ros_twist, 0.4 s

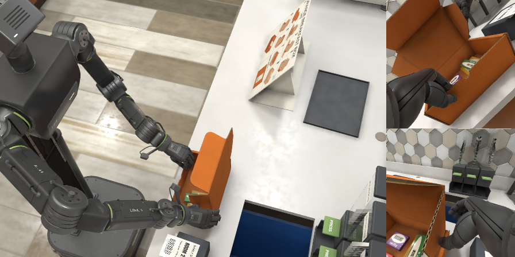R 640 -108 1038, 3 59 -81, 100 -4 1, 50, tips 10 8 104, 18 71 105, 3 72 105, -10 72 102, -23 74 92. L 502 60 953, 28 -3 -96, -96 8 -28, 0, tips 12 -35 104, 18 -45 106, 4 -45 105, -11 -43 101, -23 -44 91. Base. Camera 815 -641 2323, -20 53 -83, 95 32 -3

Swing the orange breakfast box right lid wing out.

right_twist: {linear: {x: 0.025, y: -0.047, z: 0.051}, angular: {x: 0.00, y: 0.00, z: 0.38}}
right_gripper: {position: 0.055}
right_thumb: {thumb_x: 0.003, thumb_y: -0.002, thumb_z: 0.000}
right_index: {index_x: 0.000, index_y: 0.000, index_z: 0.000}
right_middle: {middle_x: 0.000, middle_y: 0.000, middle_z: 0.000}
right_ring: {ring_x: 0.000, ring_y: 0.000, ring_z: 0.000}
right_little: {little_x: 0.000, little_y: 0.000, little_z: 0.000}
left_twist: {linear: {x: 0.000, y: 0.000, z: 0.000}, angular: {x: 0.00, y: 0.00, z: 0.00}}
left_gripper: {position: 0.000}
left_thumb: {thumb_x: 0.000, thumb_y: 0.000, thumb_z: 0.000}
left_index: {index_x: 0.000, index_y: 0.000, index_z: 0.000}
left_middle: {middle_x: -0.001, middle_y: 0.003, middle_z: -0.001}
left_ring: {ring_x: 0.000, ring_y: 0.000, ring_z: 0.000}
left_little: {little_x: 0.000, little_y: 0.000, little_z: 0.000}
cmd_vel: {linear: {x: 0.000, y: 0.000}, angular: {z: 0.000}}
